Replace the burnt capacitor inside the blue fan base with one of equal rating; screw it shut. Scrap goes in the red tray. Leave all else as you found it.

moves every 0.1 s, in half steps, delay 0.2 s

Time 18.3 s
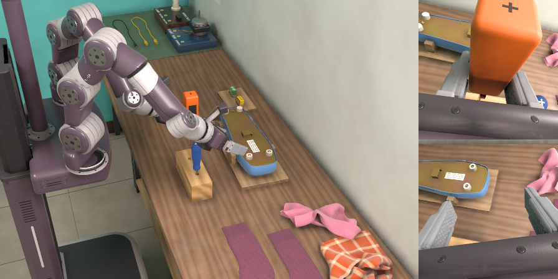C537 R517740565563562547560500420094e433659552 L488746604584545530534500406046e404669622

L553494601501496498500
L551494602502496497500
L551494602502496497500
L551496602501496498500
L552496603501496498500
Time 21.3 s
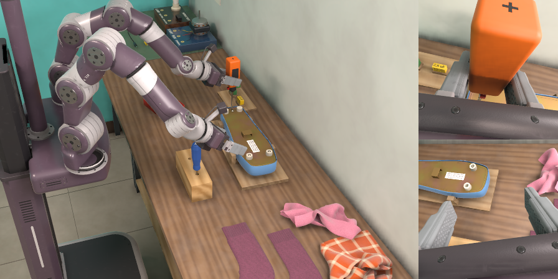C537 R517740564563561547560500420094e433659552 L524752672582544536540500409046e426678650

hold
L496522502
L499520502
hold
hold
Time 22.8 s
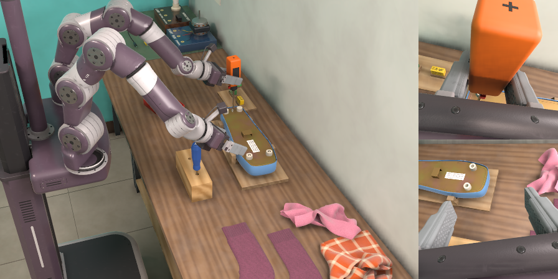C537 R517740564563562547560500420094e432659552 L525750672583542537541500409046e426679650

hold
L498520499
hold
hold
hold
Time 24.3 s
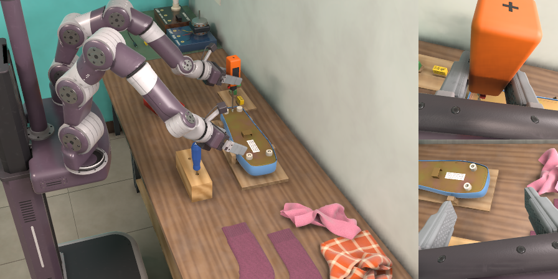C537 R517740565563561547560500420094e432659552 L524751672583542538541501409046e426678650

hold
L498500499
L498478499
L499456494
L500444483
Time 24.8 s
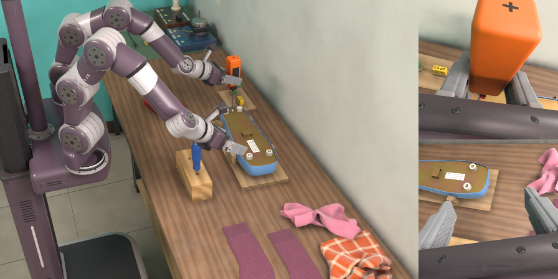C537 R517740565563562547560500420094e432659552 L524751672582544537541501409046e426678650

L504462449
L513480416
L520494399
L521496395
L518496395
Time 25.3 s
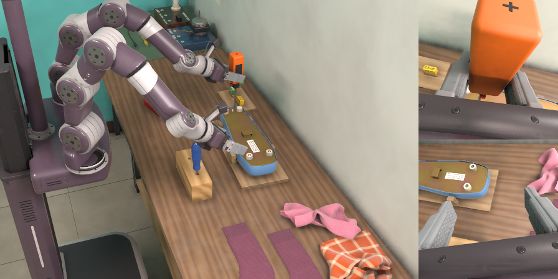C537 R517740565563562547560500420094e432659553 L526742662582544537541500409046e424674646

L517496397
L518496398
L518496398
L517496397
L517496397
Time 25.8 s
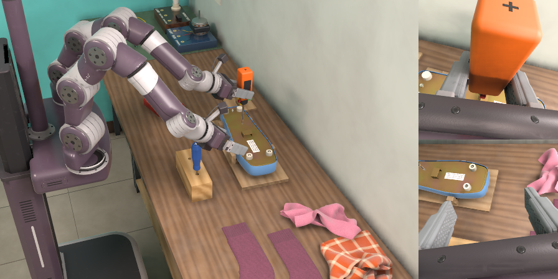C537 R517740565563562547560500420094e432659553 L533742632581544538542501409046e429679632

L516498404
L514504414
L512512428
L509516445
L505510469
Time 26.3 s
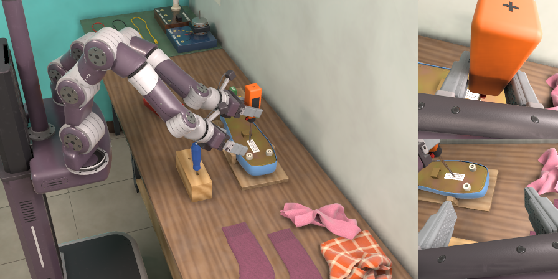C537 R517740565563562547560500420094e432659553 L538744608581545538542501409046e434689618

hold
hold
L497496505498500499500
hold
hold
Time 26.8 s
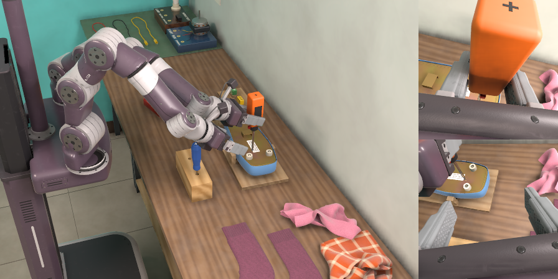C537 R517740565563562547560500420094e432659553 L539746602582544537541501409046e435695614

hold
hold
L496494502
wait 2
L496496499
hold
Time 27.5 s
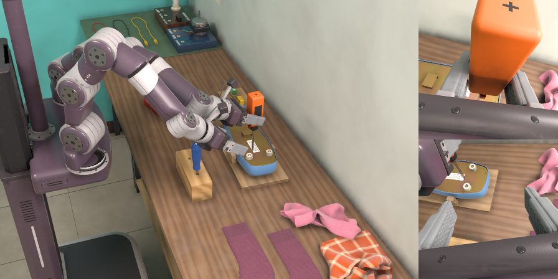C537 R517740565563562547560500420094e432659553 L539746602582544537541500409046e435695614

hold
L490502503
L485510504
L482514502500500497500
L484516501
L489514502
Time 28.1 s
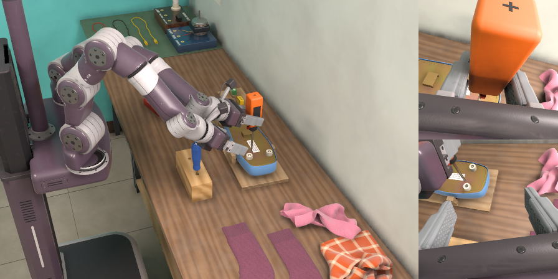C537 R517740565563562547560500420094e432659553 L538747602582544537541500409046e435694614

L496514502
L497514500
L497512500
L496510502
hold
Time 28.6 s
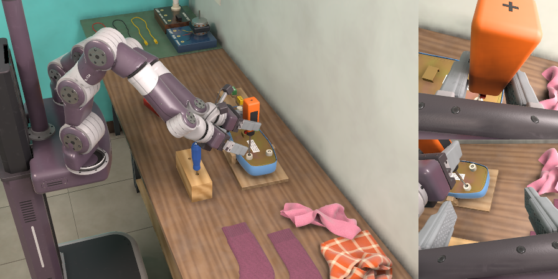C537 R517740565563562547560500420094e432659553 L536751602582543537541500409046e435695613

hold
hold
hold
hold
hold
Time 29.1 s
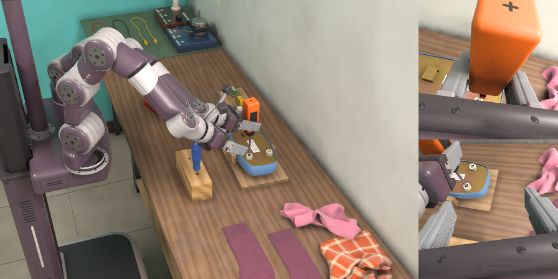C537 R517740565563562547560500420094e432659553 L536751602583543537541500409046e435696613

L498508503
hold
hold
L496508502
hold
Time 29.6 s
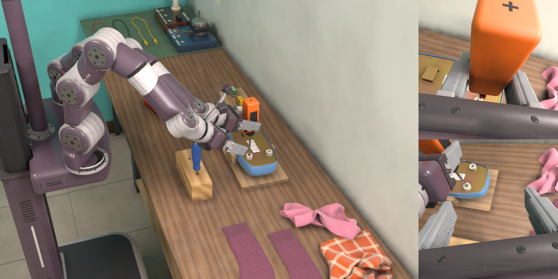C537 R517740565563562547560500420094e432659553 L536751602583542537541499409046e435696613

L498508503
L498506503
hold
hold
hold
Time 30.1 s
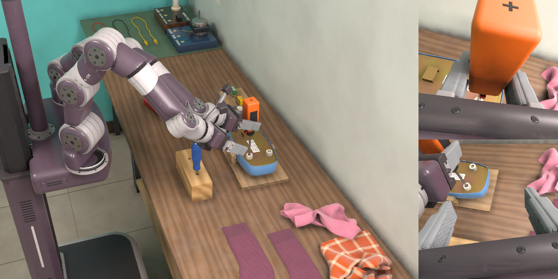C537 R517740565563562547560500420094e432659553 L536751602583542537541499409046e435695613

hold
L496506502
hold
hold
L498504503
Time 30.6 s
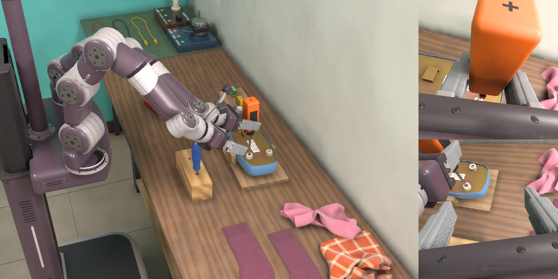C537 R517740565563562547560500420094e432659553 L536751602583542537541499409046e435695613

hold
hold
L496506502
hold
hold
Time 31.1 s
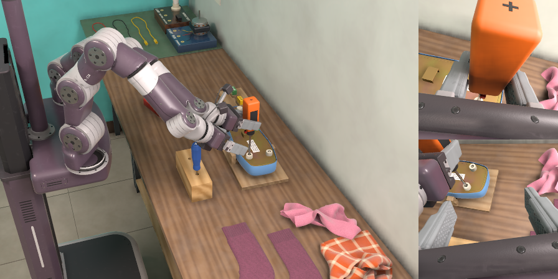C537 R517740565563562547560500420094e432659553 L536751602583543537541499409046e435695613

hold
hold
hold
hold
hold
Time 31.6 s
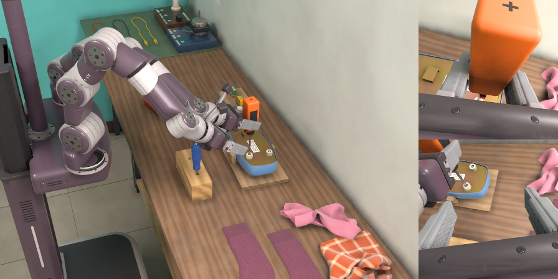C537 R517740565563562547560500420094e432659553 L536750602583542537541499409046e435695613

hold
hold
hold
hold
hold
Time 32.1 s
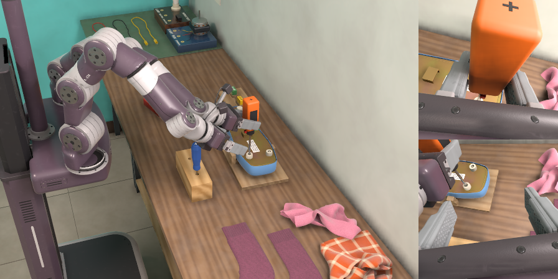C537 R517740565563562547560500420094e432659553 L536750602583542537541499409046e435695613

hold
hold
hold
hold
hold
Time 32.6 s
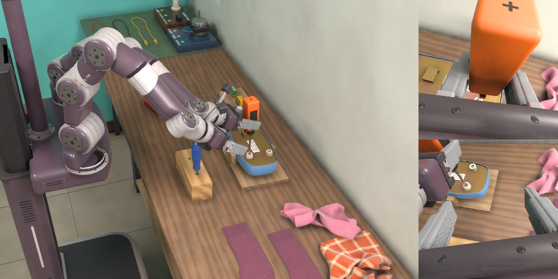C537 R517740565563562547560500420094e432659553 L536750602583542537541499409046e434695613

hold
hold
hold
hold
hold
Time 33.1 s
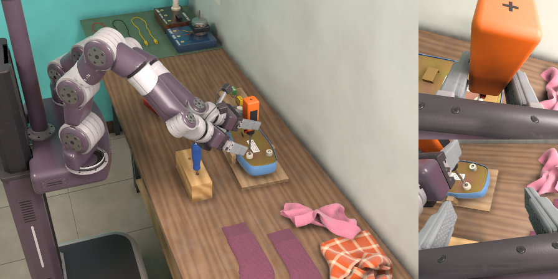C537 R517740565563562547560500420094e432659553 L536750602583542537541499409046e434695613

hold
hold
hold
hold
hold
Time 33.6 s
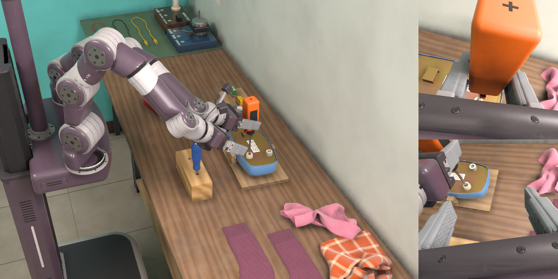C537 R517740565563562547560500420094e432659553 L536750602583542537541499409046e434695613

hold
hold
hold
hold
hold
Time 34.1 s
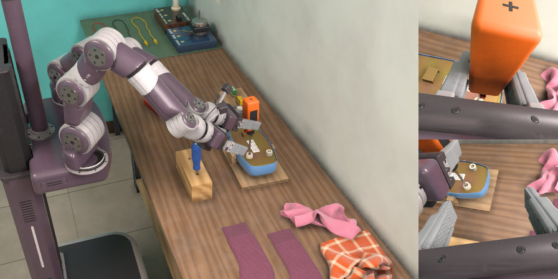C537 R517740565563562547560500420094e432659553 L536750602583542537541499409046e434695613

hold
hold
hold
hold
hold
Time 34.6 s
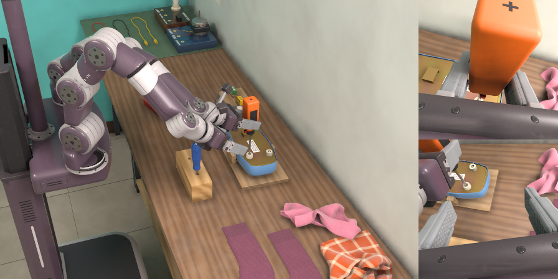C537 R517740565563562547560500420094e432659553 L536750602583542537541499409046e434695613

hold
hold
hold
hold
hold
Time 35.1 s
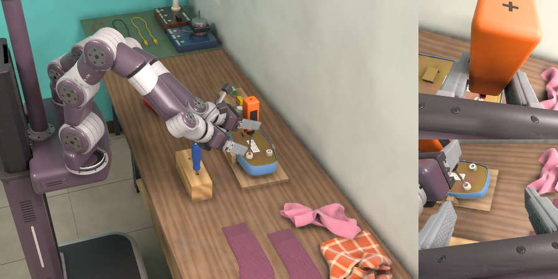C537 R517740565563562547560500420094e432659553 L536750602583542537541499409046e434695613

hold
hold
hold
hold
hold
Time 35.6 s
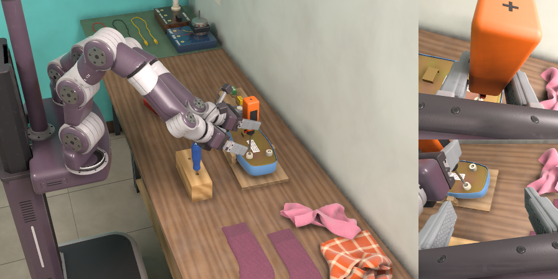C537 R517740565563562547560500420094e432659553 L536750602583542537541499409046e434695613

hold
hold
hold
hold
hold
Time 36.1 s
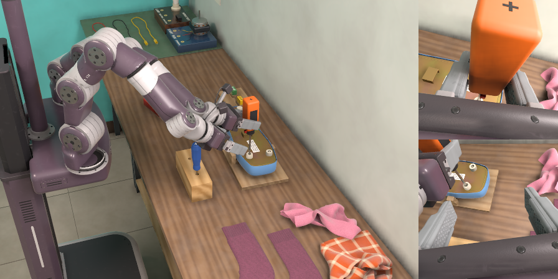C537 R517740565563562547560500420094e432659553 L536750602583542537541499409046e434695613

hold
hold
hold
hold
hold
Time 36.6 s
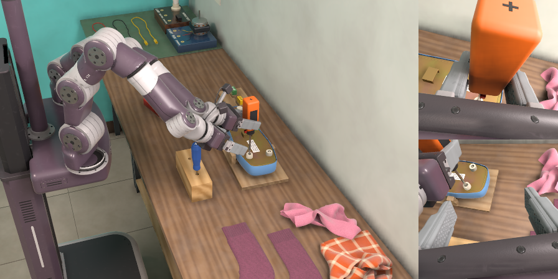C537 R517740565563562547560500420094e432659553 L536750602583542537541499409046e434695613

hold
hold
hold
hold
hold
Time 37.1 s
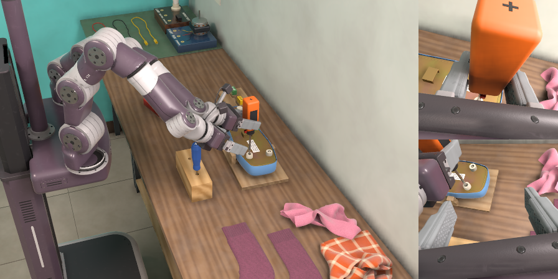C537 R517740565563562547560500420094e432659553 L536750602583542537541499409046e434695613

hold
hold
hold
hold
hold
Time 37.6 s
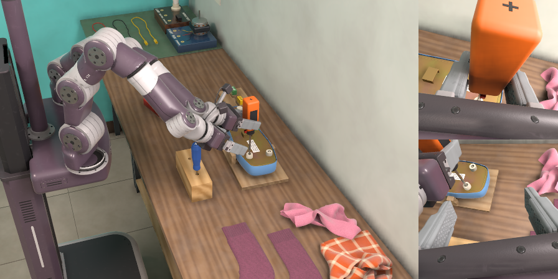C537 R517740565563562547560500420094e432659553 L536750602583542537541499409046e434695613

hold
L498506503
L498488503
L500468503500502503500
L509458504502512501500
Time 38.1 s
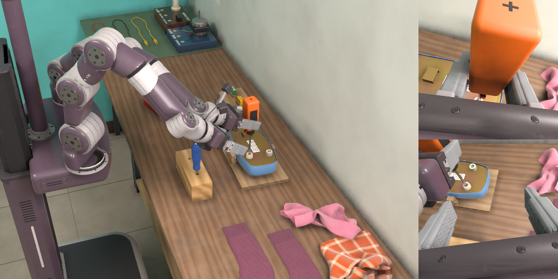C537 R517740565563562547560500420094e432659553 L536750602583542537541499409046e434695613

L517468504500524500500
L522484503498532499500
L527492504500536497500
L528498502501538498500
L526498501500538500500
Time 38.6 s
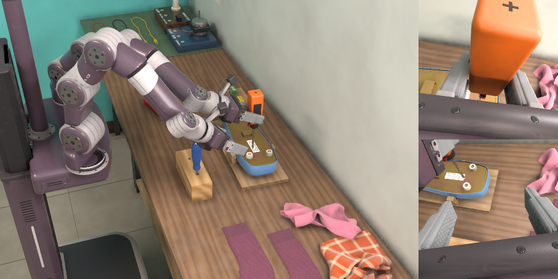C537 R517740565563562547560500420094e432659553 L540744602587544525528500404046e434690618

L527498504500536500500
L529500508500530500500
L539504510500518500500
L547508513
L533504509
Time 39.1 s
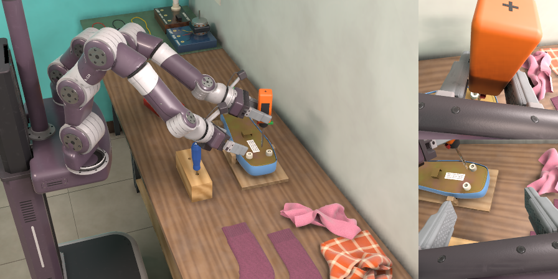C537 R517740565563562547560500420094e432659553 L547745603590543499499500400046e437690627

hold
hold
hold
hold
L499498502
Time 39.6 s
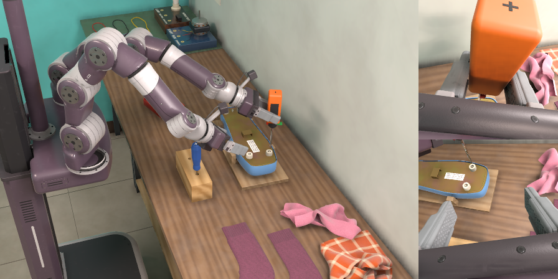C537 R517740565563562547560500420094e432659553 L555747605590544494494500400046e441694628

L496504502
L492512504
L489518505
L492522504
L495520504
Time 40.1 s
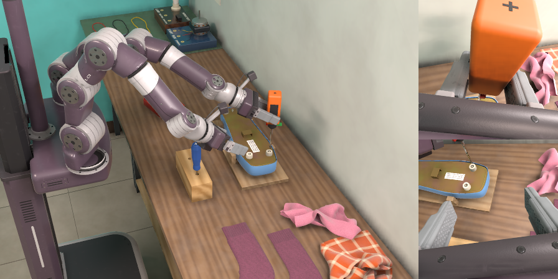C537 R517740565563562547560500420094e432659553 L555748605590544494494500400046e441695628

L496520502
L496516502
hold
hold
hold
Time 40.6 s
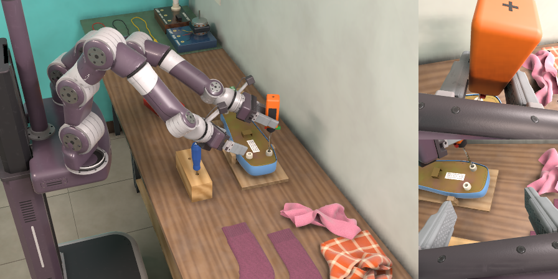C537 R517740565563562547560500420094e432659553 L554751605590542494494500400046e441698628

hold
hold
hold
hold
L498514503
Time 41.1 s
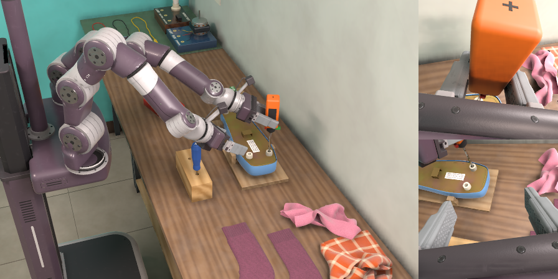C537 R517740565563562547560500420094e432659552 L554751605590543494494499400046e441698628

L498512503
hold
hold
hold
L496512502
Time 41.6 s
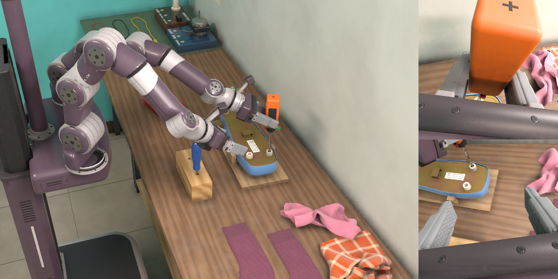C537 R517740565563562547560500420094e432659552 L554751605590543494494499400046e441698629

hold
L498512503
L498512503
hold
hold
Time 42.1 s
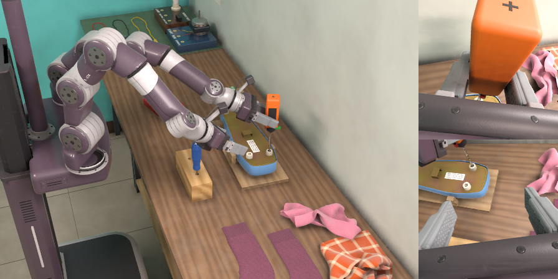C537 R517740565563562547560500420094e432659552 L554751605590543494494500400046e441698629

L496512502
hold
L498510503
hold
hold
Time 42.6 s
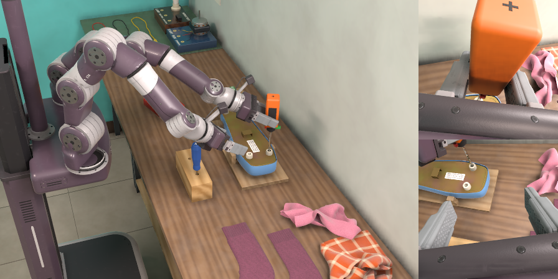C537 R517740565563562547560500420094e432659552 L554751605590543494494500400046e441697629

L496512502
hold
hold
hold
hold
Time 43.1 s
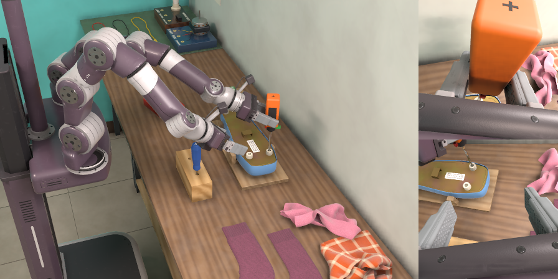C537 R517740565563562547560500420094e432659553 L554751605590543494494499400046e441697629

hold
hold
hold
hold
hold
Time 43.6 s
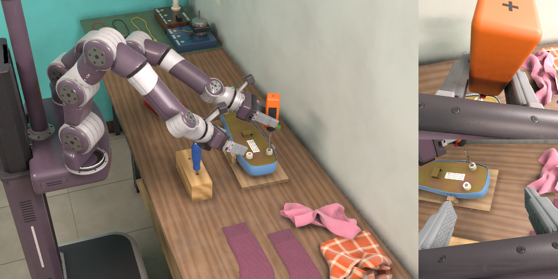C537 R517740565563562547560500420094e432659552 L554750605590543494494500400046e441697629

hold
hold
hold
hold
hold
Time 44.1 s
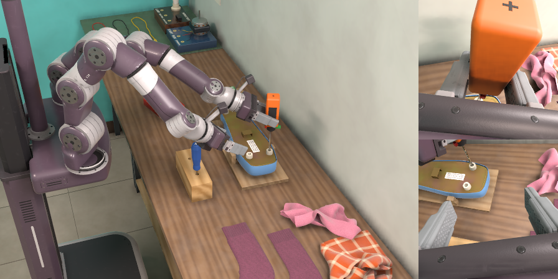C537 R517740565563562547560500420094e432659552 L554750605590542494494500400046e441697629

hold
hold
hold
hold
hold
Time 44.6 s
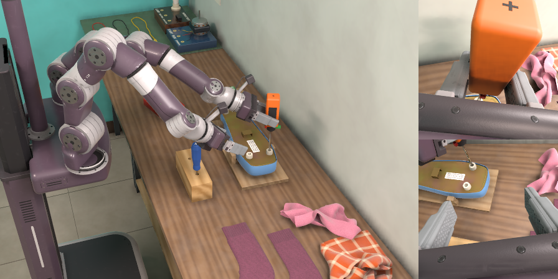C537 R517740565563562547560500420094e432659552 L554750605590542494494500400046e441697629

hold
hold
hold
hold
hold
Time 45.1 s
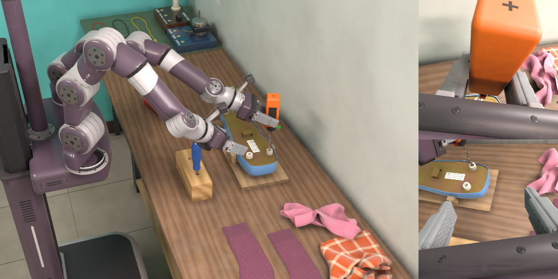C537 R517740565563562547560500420094e432659552 L554750605590542494494500400046e441697629

R499498502500500500460 L496494502
R503500507500498500460 L495474504
R529506532501492498460 L493456507500502500500
R557512562503484495460 L489448512500506500500
R571518580505480493460 L487462518500518500500
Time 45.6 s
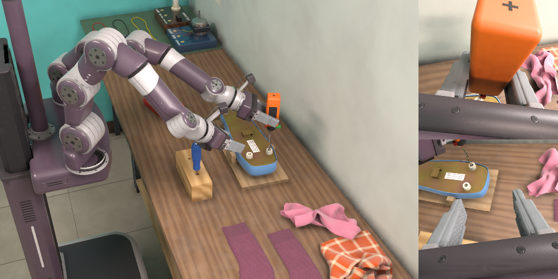C537 R518740565563562548560501420053e433659553 L554749605590544494494500400046e441695629

R574520582505480493479 L484480526500528500500
R573520581505480493500 L479494534500532500500
R569516578505480493500 L473496538500534500500
R571516577505480493500e542528510 L472496536500534500500e474568550
R569516578505480493500e541530514 L473494535500536500500e485554546
